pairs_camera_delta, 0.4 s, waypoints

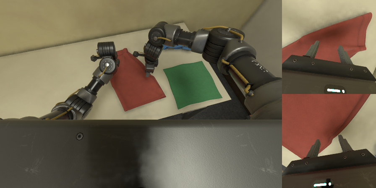R 41 -150 766, -9 29 95, 4 -96 29, 60. L -173 -161 764, -8 21 97, 18 -96 22, 62. Base. Head 0 66. Camera 877, 0 -41 -91

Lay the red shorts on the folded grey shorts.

R: position x=-17 y=-5 z=+11 rotation rx=-3.0 ry=-1.4 rz=-10.8 grip=+4 | L: position x=-1 y=+31 z=-1 rotation rx=-4.8 ry=-2.4 rz=-14.2 grip=+4 | base forward=+0 left=+0 turn_left=+0.0 | head pan=+0.1 tilt=-0.1
